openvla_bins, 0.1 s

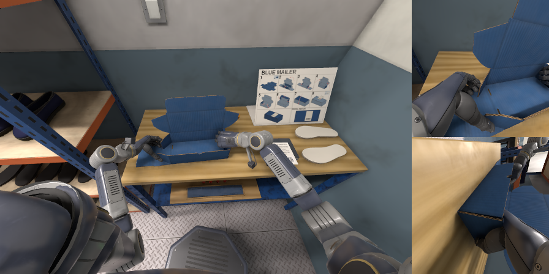R 93 22 724, 1 -7 100, -100 9 2, 6, tips 13 36 124, 21 57 124, 4 57 125, -13 56 122, -28 56 110. L -212 59 670, 69 40 61, 11 76 -64, 81, tips 14 11 123, 21 -87 125, 4 -83 126, -13 -80 121, -31 -92 108. Base. Camera 590, 0 -64 -77

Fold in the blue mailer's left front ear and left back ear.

128 128 128 128 128 128 0 128 128 128 128 128 128 128 128 128 128 128 128 128 128 128 134 128 129 128 122 132 203 128 128 128 128 128 128 128 128 128 128 128 128 128 128 128 128 128 128
